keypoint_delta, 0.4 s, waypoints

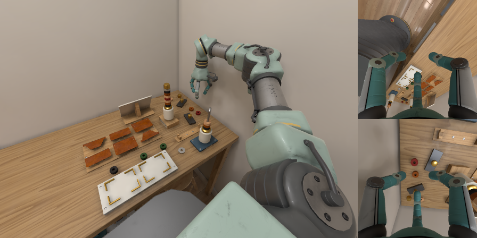R 112 396 659, 1 100 0, -98 1 -19, 55, tips 0 -35 146, 31 18 146, -31 18 147. L -378 254 -63, 0 100 0, -99 0 -15, 55, tips 0 36 146, 31 -18 146, -31 -17 146. Base. Head -39 42. Camera 556, 0 67 74, 100 0 0

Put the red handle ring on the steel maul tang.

R510613507505499472496500532t500500500i500500500m500500500 L500500500504500501495500499t500500500i500500500m500500500 B500500500
